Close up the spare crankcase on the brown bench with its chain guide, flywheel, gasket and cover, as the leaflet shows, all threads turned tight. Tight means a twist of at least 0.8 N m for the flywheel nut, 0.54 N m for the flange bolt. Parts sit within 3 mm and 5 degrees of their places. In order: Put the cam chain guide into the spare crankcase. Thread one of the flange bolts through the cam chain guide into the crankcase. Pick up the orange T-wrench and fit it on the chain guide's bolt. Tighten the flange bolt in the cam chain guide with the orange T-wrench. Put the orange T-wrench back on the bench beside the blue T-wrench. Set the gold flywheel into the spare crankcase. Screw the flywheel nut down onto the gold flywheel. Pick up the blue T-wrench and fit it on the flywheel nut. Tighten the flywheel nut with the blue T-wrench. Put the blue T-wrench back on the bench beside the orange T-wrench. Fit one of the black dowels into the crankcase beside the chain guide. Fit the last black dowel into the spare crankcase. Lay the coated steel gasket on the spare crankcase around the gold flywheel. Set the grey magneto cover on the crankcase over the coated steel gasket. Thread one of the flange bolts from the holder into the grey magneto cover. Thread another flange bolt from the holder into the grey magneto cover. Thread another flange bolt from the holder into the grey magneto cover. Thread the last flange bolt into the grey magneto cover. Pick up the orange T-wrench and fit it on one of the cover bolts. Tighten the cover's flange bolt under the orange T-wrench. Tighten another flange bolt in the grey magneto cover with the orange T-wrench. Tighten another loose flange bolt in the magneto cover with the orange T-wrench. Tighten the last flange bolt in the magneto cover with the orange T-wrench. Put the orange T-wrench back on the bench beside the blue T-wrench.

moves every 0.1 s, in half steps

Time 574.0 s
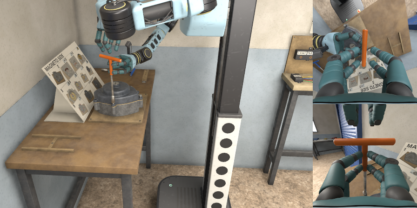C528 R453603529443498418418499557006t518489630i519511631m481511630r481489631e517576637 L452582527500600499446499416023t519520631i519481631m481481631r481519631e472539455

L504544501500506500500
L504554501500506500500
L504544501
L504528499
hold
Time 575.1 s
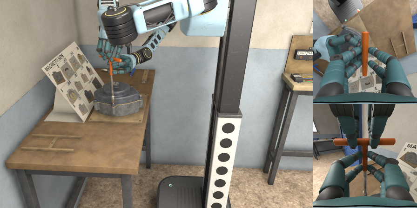C528 R453603529443498418418499557006t518489630i519511631m481511630r481489631e517576637 L452591527500600499444499417013t519515631i519485631m481485631r481516631e473543454

Lt500501500i500501500m500501500
Lt500497499i500505498m500505498r500497499
Lt500491496i500514494m500514494r500489495
Lt500484493i500522489m500522489r500480491
Lt500483492i500525487m500524487r500478489
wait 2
Rt500507497i500488495m500486493r500513494 Lm500523488
Rt500501500i500501500m500499500r500499500
Rt500498500i500502500m500502500r500498500
Rt500496500i500504500m500504500r500496500 L502498502
R502500500t500493500i500506500m500506500r500494500
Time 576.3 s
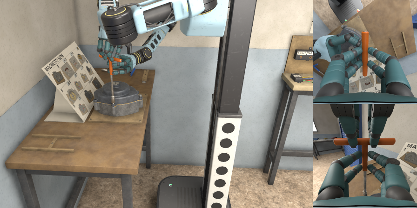C528 R453604529443499418418499557013t518486631i519515631m481514631r481485631e517576637 L452591527500600499444499417008t519512630i519488631m481488631r481513630e473543454

Rt500493500i500506500m500506500r500494500
Rt500496500i500504500r500496500 L502498500
hold
hold
hold
R499500496 L502498500500526500500
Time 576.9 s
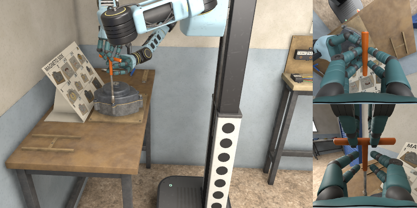C528 R452604529443499418418499557023t518480631i519520631m481520631r481481631e517576637 L452591527500600499443499418008t519512630i519488631m481488631r481513630e473543454

R494502489 L502498498500574500500
R485504479 L499500496500616500500
R477506468 L499500496500640502500
R477506470t500504500i500495500m500495500r500505500 L499498496500648502500
R485502479 L499498496500650500500
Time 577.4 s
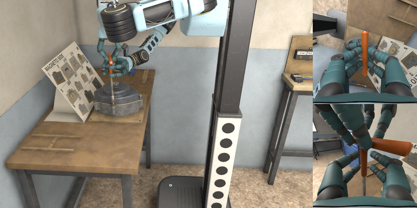C528 R448605524443498418418499557019t518482631i519518631m481518631r481482631e514578632 L451591527499600500400499490008t519512630i519488631m481488631r481513630e473540453

Rt500504500i500495500 L499498496500650500500
R502500500t500504500i500495500m500495500r500505500 L500498498500650500500
R505500503t500504500i500495500m500495500r500505500 L502498498500650500500
Rt500504500i500495500m500495500 L502498498500650500500
R505498503t500504500i500495500m500495500r500505500 L502498500500650500500
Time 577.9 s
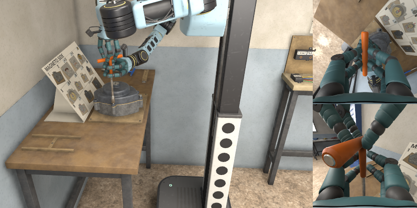C528 R448605524443499418418499557006t518488631i519511631m481511631r481489631e514578631 L451591526500600500446500584008t519512630i519488631m481488631r481513630e473538453

Rt500504500i500495500m500495500r500505500 L502498500502650500500
Rt500504500i500495500m500495500r500505500 L502500500502652500500
R503500503t500504500i500496500m500495500r500505500 L504500499500652500500
Rt500504500i500497500 L504498499500650500500
Rt500502499i500495498m500496498r500505498 L504498499500650500500
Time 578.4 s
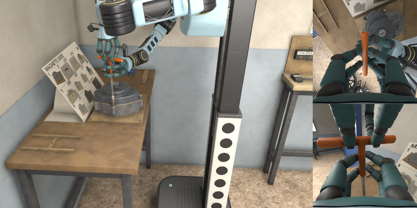C528 R448605524443499418418499557000t518492631i519506632m481506632r481492632e514578632 L451591526500600500551499586008t519512630i519488631m481488631r481513630e473536453

R505498503t500508496i500487493m500487493r500514493 L502500500500650500500e497484503
Rt500513492i500479487m500479487r500522486 L502500500500650500500
Rt500515492i500478486m500478486r500524485 L502498498500650500500
Ri500478487m500478487 L503500497500650498500
Rr500523486 L503500497500650498500
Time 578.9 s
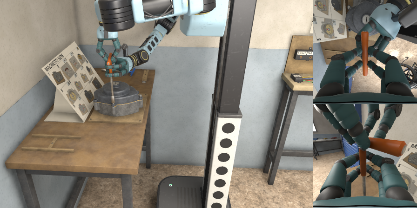C528 R449605524443499418418499557000t518493630i519503630m481504630r481494631e514578632 L451591526501600500600499493008t519512630i519488631m481488631r481513630e472533453

L502498500500650500500t500485493r500478488
L502498500500650500500
L502498498498650500500
L503500497498624500500
L503498497498578500500
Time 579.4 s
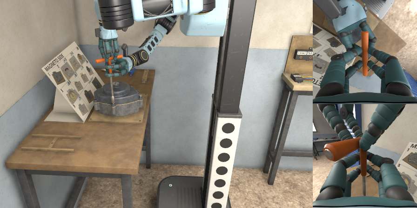C528 R448605524443499418418499557000t518493630i519502630m481504630r481494631e514578632 L451591526500600500546499411008t519512630i519488631m481488631r481513630e472532453

Lt500492497i500513495m500512495r500488495
Lt500501500i500501500m500501500r500501500
Lt500502500i500498500m500498500r500502500
Lt500504500i500496500m500496500r500504500
Lt500511500i500489499m500489499r500510500
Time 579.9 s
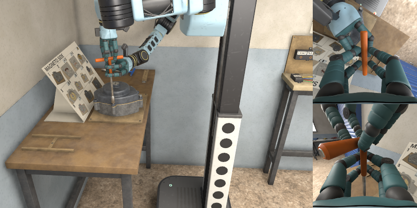C528 R449605524443499418418499557000t518493630i519503630m481504630r481494631e514578632 L451591526500600499538499407016t519515631i519483632m481484631r481516630e472532453

Lt500514500i500484499m500483499r500513500
hold
Li500494500m500493500
Lm500499500r500503500
Li500501500
L502498502i500501500
L502496502
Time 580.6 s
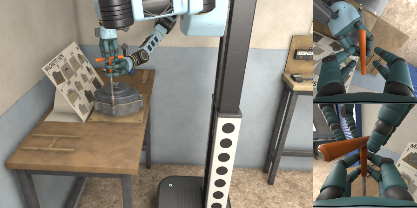C528 R449605524443499418418499557000t518493630i519503630m481504630r481494631e514578632 L451591526500600499538499408041t519528631i519471631m481471631r481528631e472532453

Rt500511494i500483489m500482490r500519489 L502484500
Rt500505498i500492496m500492496r500509495 L502464500
Rt500500499i500499499m500498499r500503498 L502458500500476500500
Rm500499499r500503498 L502468500500430500500
Rr500503498 L502484500500390500500
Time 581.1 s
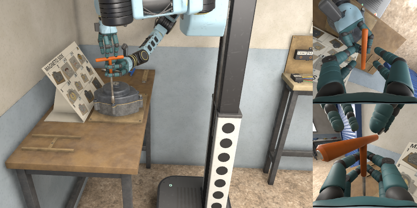C528 R449605524443499418418499557000t518491630i519505631m481506631r481493631e514578632 L451585526500600499551499414041t519528631i519471631m481471631r481528631e472530453

L502494500500368500500
L502500500500360500500
Rt500501500 L502500500500358500500e500500500
Rt500500501i500502501m500500501r500501501 L504500499500358500500
L504498499500358500500
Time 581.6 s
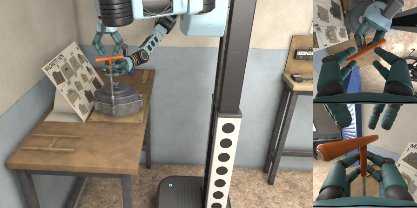C528 R449605524443499418418499557000t518491630i519505631m481506631r481493631e514578632 L451585526501600500600499496041t519528631i519471631m481471631r481528631e472530453

Rt500502500 L504498499500358500500
Rt500503500i500499500 L502498500500356502500
Rt500503500i500499500 L502500500500356502500
Rt500502499i500494497m500494497r500506497 L502500500500358500500
Rt500508496i500485492m500485492r500516492 L502500500500358500500
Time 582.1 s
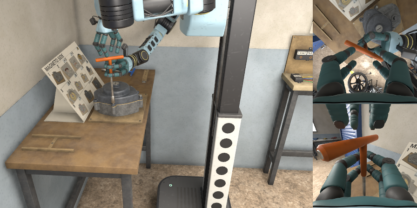C528 R449605524443499418418499557000t518493631i519506631m481507631r481493632e514578632 L451585526501600501553499585041t519528631i519471631m481471631r481528631e472531452

Rt500509495i500483491m500484491r500517491 L502498500500358500500
Rt500502499i500495498m500495498r500506498 L504498501500358500500e500500500
Rt500501499i500496498m500496498r500504498 L504498501500358500500
Rt500500499i500497498 L504500501500358500500
Rm500496498 L502500500500358500500
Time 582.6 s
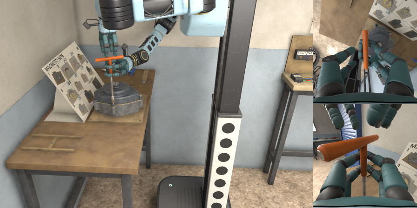C528 R449605524443499418418499557000t518492630i519505630m481506631r481494631e514578632 L451584526500600501453499589041t519528631i519471631m481471631r481528631e472532452

L502500500500358500500
Ri500497499r500504498 L502498500500356500500
Rm500496498 L502498502500356500500
L502500502500358500500
L504500499500358500500e499504504
